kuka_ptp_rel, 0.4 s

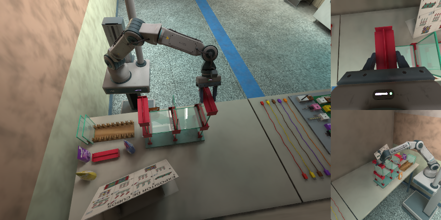R joints -49 38 25 67 -51 66 78, 467 552 1202, 58 6 -81, 10 -99 0, 55. Torso joints 594. Base. Camera 907 322 1825, -53 1 -85, 4 100 -1

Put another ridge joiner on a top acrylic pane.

PTP_REL {A1 -0.02, A2 0.25, A3 -0.37, A4 1.23, A5 -0.36, A6 -1.20, A7 1.01}
GRIP(45.2)
